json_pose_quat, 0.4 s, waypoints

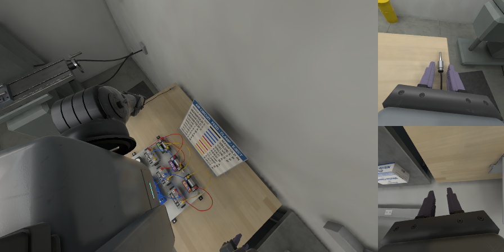R 299 -276 216, 68 1 -73, -18 97 -16, 31. L -141 651 19, -77 -7 -63, -9 100 0, 32. Base. Head 68 69. Camera 181 52 964, 14 34 -93, 93 -37 0
{"right": {"position": [0.299, -0.276, 0.216], "rotation": [0.365, -0.113, 0.923, -0.040], "gripper": 0.031}, "left": {"position": [-0.141, 0.651, 0.019], "rotation": [0.430, 0.042, -0.902, 0.021], "gripper": 0.032}, "base": [0.000, 0.000, 0.000], "head": [1.186, 1.201]}

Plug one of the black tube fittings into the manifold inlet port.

{"right": {"position": [0.298, -0.276, 0.215], "rotation": [0.363, -0.113, 0.924, -0.039]}, "left": {"position": [-0.141, 0.652, 0.020], "rotation": [0.429, 0.042, -0.902, 0.020], "gripper": 0.000}, "head": [1.170, 1.200]}
